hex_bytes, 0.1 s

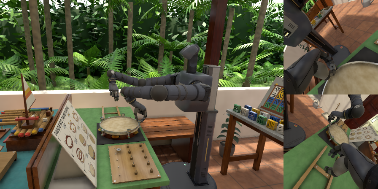R -203 453 1514, 0 100 0, 37 0 -93, 38, tips 15 20 124, 24 73 125, 6 73 125, -10 40 66, -22 39 59. L 8 510 1217, 0 100 0, -100 0 -6, 16, tips 15 -29 124, 23 -61 125, 6 -60 125, -10 -42 56, -22 -42 51. Base. Camera 581, 1 26 97, 100 -4 0

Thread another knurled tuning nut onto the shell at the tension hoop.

8008008008008008009A1800800800800800800800800800800800800800800800800800800800800800FD0800800800800800800800800800800800800800800800800800800
